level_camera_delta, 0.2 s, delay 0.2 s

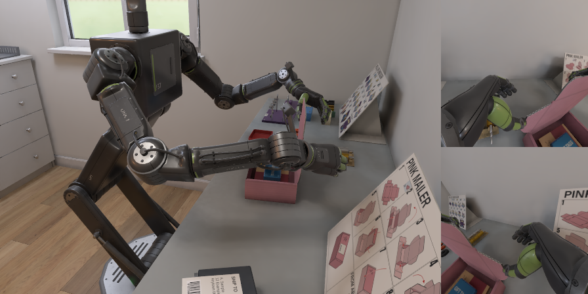R 260 409 785, 12 65 75, 99 -9 -8, 63, tips 14 8 124, 21 85 125, 4 86 125, -12 86 122, -26 84 111. L 324 407 1116, -17 64 -75, -95 9 29, 63, tips 14 -8 125, 21 -85 126, 4 -85 125, -12 -86 122, -28 -89 109. Base. Camera 590, 0 42 91, 100 1 0

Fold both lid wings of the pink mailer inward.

R482499510500501500498t507502500i500501500m500500500r500500500l499504498 L479500498500499500498t505498500i500499500m500500500r500500500l500499499 B500500500
